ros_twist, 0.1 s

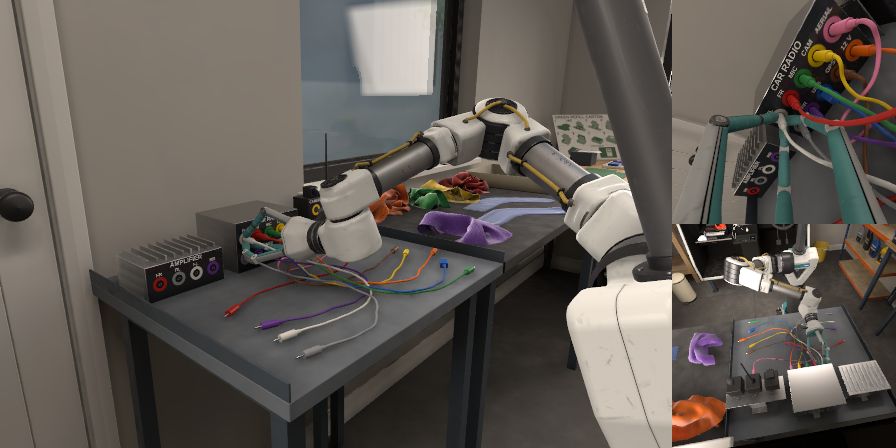R 836 -45 69, 97 2 -24, -24 0 -97, 4, tips 0 -15 197, 4 4 199, -4 3 199. Base. Camera 88 522 357, 64 -72 -26, -75 -66 0

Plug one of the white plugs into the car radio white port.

twist: {linear: {x: -0.009, y: 0.001, z: 0.000}, angular: {x: 0.00, y: 0.00, z: 0.00}}
gripper: {position: 0.027}
thumb: {thumb_x: 0.000, thumb_y: 0.000, thumb_z: 0.000}
index: {index_x: 0.000, index_y: 0.000, index_z: 0.000}
middle: {middle_x: 0.000, middle_y: 0.000, middle_z: 0.000}
cmd_vel: {linear: {x: 0.000, y: 0.000}, angular: {z: 0.00}}
